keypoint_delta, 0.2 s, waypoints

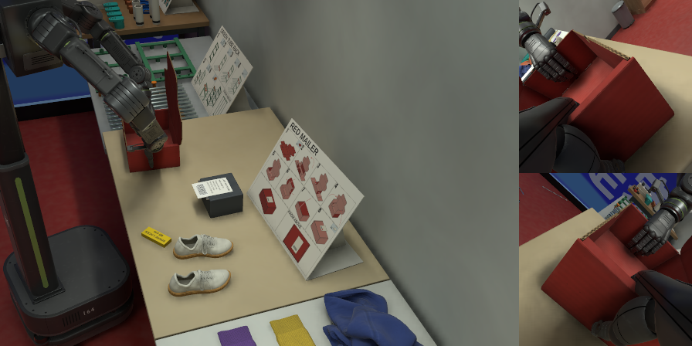R -330 1213 1644, 2 100 -2, -25 2 97, 5, tips 14 36 105, 17 52 104, 3 54 103, -11 53 102, -24 54 92. L -392 1223 1877, 3 100 3, -23 -2 97, 11, tips 13 -23 105, 18 -47 103, 4 -48 104, -10 -45 102, -24 -46 91. Base. Camera 1241, 2 60 80, 100 -4 0

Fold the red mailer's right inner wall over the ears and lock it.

R499497500494501511497500502t506541469i499481492m501492498r501493497l501498500 L501513506496500480491499503t500490497i500500500m500500500r500499500l501500500 B500500500
